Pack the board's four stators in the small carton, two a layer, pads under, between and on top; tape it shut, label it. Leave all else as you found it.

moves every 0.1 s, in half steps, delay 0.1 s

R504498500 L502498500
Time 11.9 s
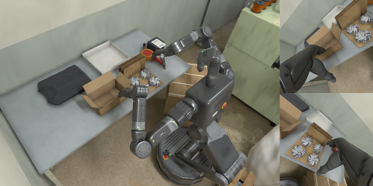C552 R544751513500600500433500574096t515488623i521606624m504606625r487607622l472604602e618713548 L496769445500600500567500426096t515512623i521394624m504394625r487393622l472396602e513766363

hold
Ri501500500r500489501l500498501
Ri502500500m501500500r500458494l502476507 L504496500
R502498500i502500500m502500500r502437467l506446496
Rm502500500r503450448l507440468
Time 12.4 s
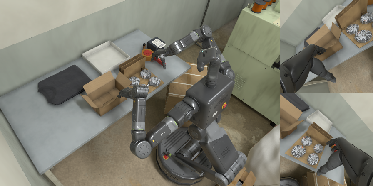C552 R544751513500600500433500574096t515488623i523605624m505606625r488561613l474576609e618713548 L496769445500600500567500426096t515512623i521394624m504394625r487393622l472396602e513766363

Rl505463455
Rl501489465
Rl500500486
Rr500501495l500501494
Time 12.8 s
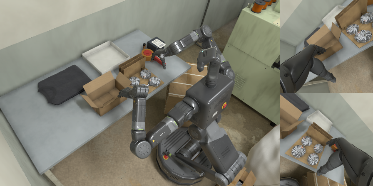C552 R544751513500600500433500574096t515488623i523606624m506606625r490539571l478538563e618713548 L496769445500600500567500426096t515512623i521394624m504394625r487393622l472396602e513766363

hold
Rr500500498 Le494516510
Rr500500499 Le490524518
Le488530522
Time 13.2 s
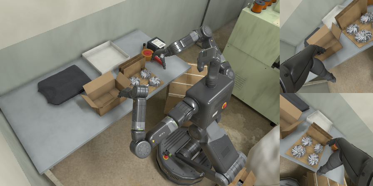C552 R544751513500600500433500574096t515488623i523606624m506606625r490540567l479539560e618713548 L496769445500600500567500426096t515512623i521394624m504394625r487393622l472396602e512768365

Le488530526
Le488534528
Le486536534
Le486538538
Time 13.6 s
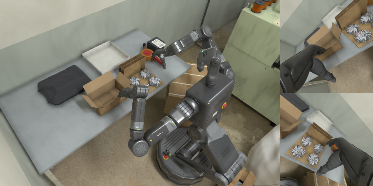C552 R544751512500600500433500574096t515488623i523606624m506606625r490540566l479539560e618713548 L496769445500600500567500426096t515512623i521394624m504394625r487393622l472396602e510774370

Le484542546
Le486536544
hold
hold
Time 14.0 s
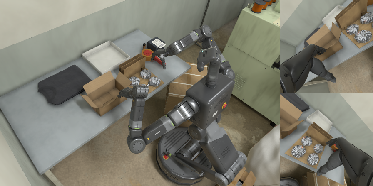C552 R544751513500600500433500574096t515488623i523606624m506606625r490540566l479539560e618713548 L496769445500600500567500426096t515512623i521394624m504394625r487393622l472396602e507781378

hold
L500496526502504502500e500472482
L496494554504508502500e500434464
L497494566506510502500e498422468
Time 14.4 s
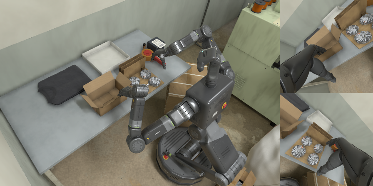C552 R544751512500600500433500574096t515488623i523606624m506606625r490540566l479539560e618713548 L495769450499600501565501424096t515512623i521394624m504394625r487393622l472396602e507775375

L497492566506510504500
L497494566508510504500
L493492576508512502500
L493492594510516502500
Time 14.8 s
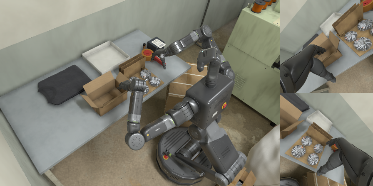C552 R544751512500600500433500574096t515488623i523606624m506606625r490540566l479539560e618713548 L493768463498600505559505420096t515512623i521394624m504394625r487393622l472396602e503768379

L493490606510516504500
L493490608510516506500
L493490604510516506500
L493490602510516506500
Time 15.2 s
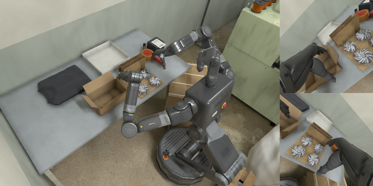C552 R544751513500600500433500574096t515488623i523606624m506606625r490540566l479539560e618713548 L491767484496599511549511414096t515512623i521394624m504394625r487393622l472396602e497774401

L493492602510516504500
L491492602510516504500
L493492588508514504500
L497494568506510504500
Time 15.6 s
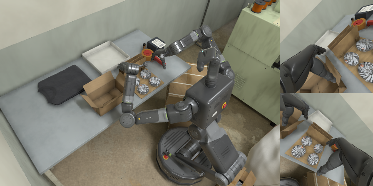C552 R544751513500600500433500574096t515488623i523606624m506606625r490540566l479539560e618713548 L488766504496598517539517410096t515512623i521394624m504394625r487393622l472396602e495776417

L498496538504506504500
L500496516
hold
L502496498502500500500
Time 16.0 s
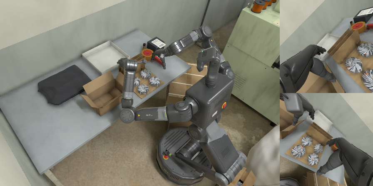C552 R544751512500600500433500574096t515488623i523606624m506606625r490540566l479539560e618713548 L488765510495598519537519409096t515512623i521394624m504394625r487393622l472396602e496776421

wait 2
L504498500
hold
L506496500
hold
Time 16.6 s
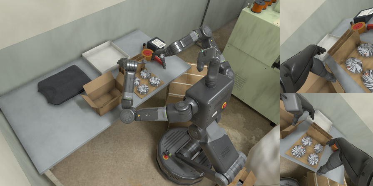C552 R544751513500600500433500574096t515488623i523606624m506606625r490540566l479539560e618713548 L488765509495598519537520409096t515512623i521394624m504394625r487393622l472396602e496776421

hold
L504496500
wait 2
R504496500
R504488498e500494498 L504488498e502492498
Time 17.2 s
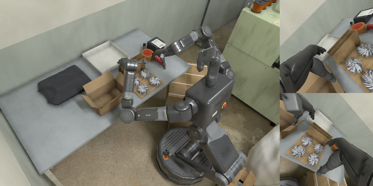C552 R544751513500600500433500574096t515488623i523606624m506606625r490540566l479539560e618713548 L488765509495598519537520409096t515512623i521394624m504394625r487393622l472396602e496776421

R504478498e504484496 L504476498e506480498
R506464496502500502500e506470492 L504462498e510466498
R506456498e508460490 L504454498e512458496
R506446498e510454488 L506446498500500502500e512452498
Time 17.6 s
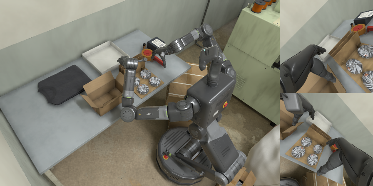C552 R544745512500600501433499574096t515488623i523606624m506606625r490540566l479539560e619707547 L488758509495598520537520409096t515512623i521394624m504394625r487393622l472396602e497769421

R504444500e510454488 L504442500e512448502
R502444500e508454488 L504444500e512450502
R502450500e508456490 L502448500e512452498
R502454500e508456490 L502454500e512454496
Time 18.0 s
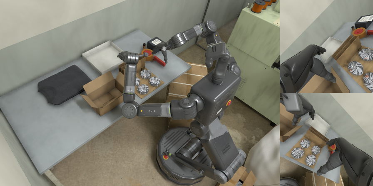C552 R544734512500600501433499574096t515488623i523606624m506606625r490540566l479539560e621698544 L488747509494598520536520409096t515512623i521394624m504394625r487393622l472396602e499759421

R502458500e508458492 L502458500e512456494
R502454502e508454492 L502454502e510454496
R502454502e506454492 L502452502e510454498
R504454502e506456492 L504454500500500500500e510454498
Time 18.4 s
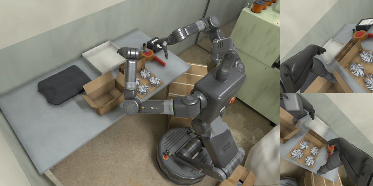C552 R544725512500600501433499574096t515488623i523606624m506606625r490540566l479539560e623689542 L488739509494598520536520409096t515512623i521394624m504394625r487393622l472396602e502749421

R502454500e504456492 L504454500e508456498
R502454500e504458492 L502456500e508456498
R502456500e504458494 L502456500e508456500
R504458500e504458496 L502458500e508456498
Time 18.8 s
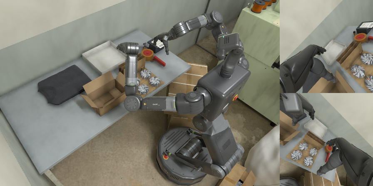C552 R544717512500600501433499574096t515488623i523606624m506606625r490540566l479539560e624680541 L488730509494598519537520409096t515512623i521394624m504394625r487393622l472396602e503741420

R502452500e504454494 L502452502e508454500
R502454500e502456496 L504454502500500500500e506454500
R502454502498500500500e502456496 L504452500e506454502
R504454502e502456498 L502454500e506456500
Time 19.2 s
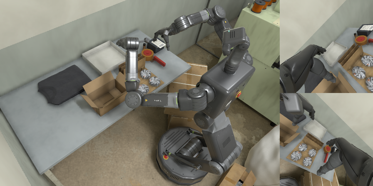C552 R544708512500600500433500574096t515488623i523606624m506606625r490540566l479539560e625671540 L488721509495598519537520409096t515512623i521394624m504394625r487393622l472396602e505731420

R504456502e500456498 L502456500e506458500
R504462500e498460500 L502462500e506462498
R502472500e498468500 L504472500e504470500
R502484500500500500500 L504482500
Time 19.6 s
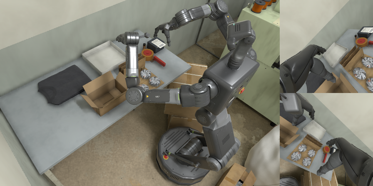C552 R544700513500600500433500574096t515488623i523606624m506606625r490540566l479539560e625663540 L488714509495598520537520409096t515512623i521394624m504394625r487393622l472396602e506724420

L504494500
hold
hold
hold
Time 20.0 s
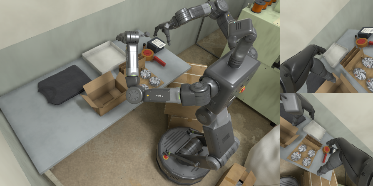C552 R543700513500600500433500574096t515488623i523606624m506606625r490540566l479539560e625663540 L488714509495598520537520409096t515512623i521394624m504394625r487393622l472396602e506723420

hold
R504496500
B500503500
B500509500
B500517500
B500524500
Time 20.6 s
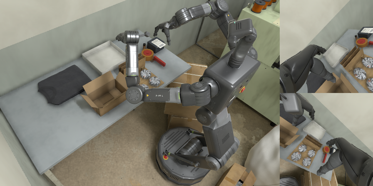C552 R543700512500600499433500574096t515488623i523606624m506606625r490540566l479539560e622663538 L487714509494598519536520409096t515512623i521394624m504394625r487393622l472396602e503723418

B500530500
B500535501
B500541501
B500547501
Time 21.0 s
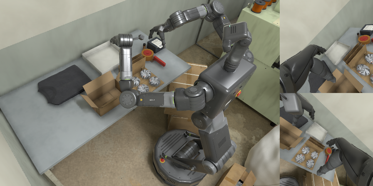C552 R532700502500600500433500574096t515488623i523606624m506606625r490540566l479539560e611663528 L476714499494598519537520409096t515512623i521394624m504394625r487393622l472396602e492723408

B500551500
B500554500
B499558500
B499560501
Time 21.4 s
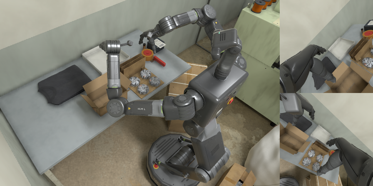C552 R516700488500600500433500574096t515488623i523606624m506606625r490540566l479539560e594663513 L460714484494598519537520409096t515512623i521394624m504394625r487393622l472396602e476723393

B500561501
B500563501
B500563500
B500563500
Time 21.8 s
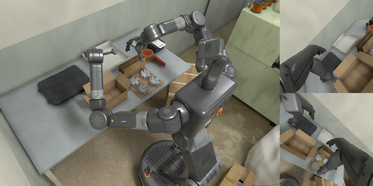C552 R496700469500600500433500574096t515488623i523606624m506606625r490540566l479539560e575663495 L441714466494598519537520409096t515512623i521394624m504394625r487393622l472396602e456723374

B500560500
B500558501
B500555501
B500552501
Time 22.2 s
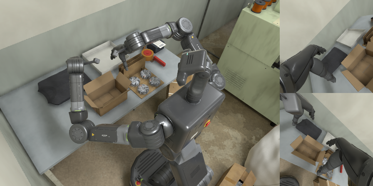C552 R477700452500600500433500574096t515488623i523606624m506606625r490540566l479539560e556663478 L422714448495598520537520409096t515512623i521394624m504394625r487393622l472396602e438723358

B500547500
B500543500
B499538500
B499532501
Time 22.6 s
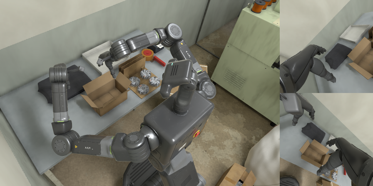C552 R462700439500600500433500574096t515488623i523606624m506606625r490540566l479539560e543663466 L407714435495598520537520409096t515512623i521394624m504394625r487393622l472396602e424723345

B500525500
B500519500
B500512500
hold
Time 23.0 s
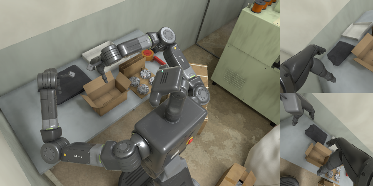C552 R455700432500600500432500574096t515488623i523606624m506606625r490540566l479539560e537663460 L400714428495598520537520409096t515512623i521394624m504394625r487393622l472396602e418723339

hold
hold
hold
hold
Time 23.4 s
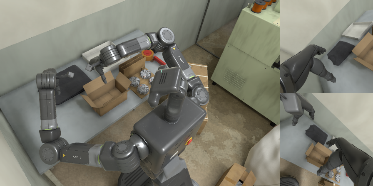C552 R456700432500600500432500574096t515488623i523606624m506606625r490540566l479539560e536663460 L400714429494598519537520409096t515512623i521394624m504394625r487393622l472396602e418723339

hold
hold
hold
hold
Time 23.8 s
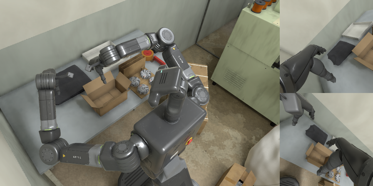C552 R455700431500600500432500574096t515488623i523606624m506606625r490540566l479539560e536663460 L399714428495598520537520409096t515512623i521394624m504394625r487393622l472396602e418723339

hold
R504498498
R502502494496498500500 L502498498
R500506488492498500500e500500500
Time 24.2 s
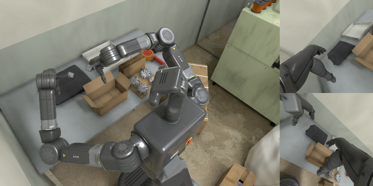C552 R455700431500600500432500574096t515488623i523606624m506606625r490540566l479539560e536663460 L400714428494598519537520409096t515512623i521394624m504394625r487393622l472396602e418723339

R498510482486496502500e502502502
R498512474482494502500e504502504
R498516468476492502500e502506506
R498516460470494502500e504506506
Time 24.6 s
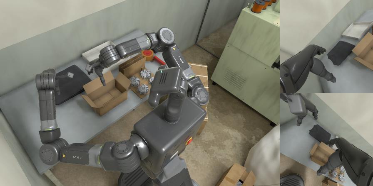C552 R454703427500599489430507571096t515488623i523606624m506606625r490540566l479539560e537663460 L399714428494598519537520409096t515512623i521394624m504394625r487393622l472396602e418723339

R496516452464494504500e504508508
R496514446458494504500e506508508
R496508440454494504500e506508510
R496504436448496504500e508508510
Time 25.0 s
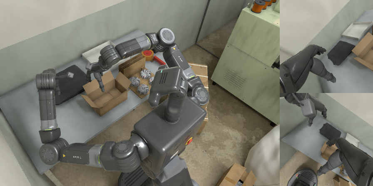C552 R453706416499593465427523564096t515488623i523606624m506606625r490540566l479539560e538664462 L399714428494598520537520409096t515512623i521394624m504394625r487393622l472396602e418723339

R495494432442500506500e508510512
R493486432438502506500e510514514
R491474434432506509500e510514514
R488462438426510509500e512514514
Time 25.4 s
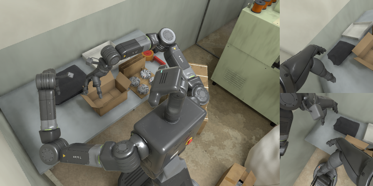C552 R451704401496572431425544550096t515488623i523606624m506606625r490540566l479539560e539666464 L399714428494598519537520409096t515512623i521394624m504394625r487393622l472396602e418723339

R482448450422516507500e512514514
R476436464420522507500e512514514
R470426484418530507500e514516516
R462422508414536505500e514518516
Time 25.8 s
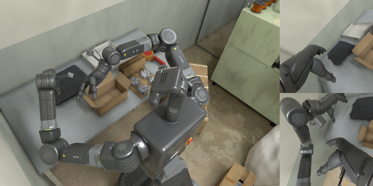C552 R446692391483527405428563530096t515488623i523606624m506606625r490540566l479539560e542669467 L399714428494598519537520409096t515512623i521394624m504394625r487393622l472396602e418723339

R456422534414540505500e514520516
R452428562412548503500e514520516
R451438590412554501500e516518516
R453452618412560497500
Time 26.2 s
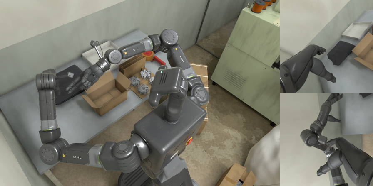C552 R435675399456470415433574509096t515488623i523606624m506606625r490540566l479539560e545672470 L399714428494598519537520409096t515512623i521394624m504394625r487393622l472396602e418723339

R457466644412566493500
R467480666406572491500e516518514
R483494680398574489500e516514512
R503510686392576487500e516514512
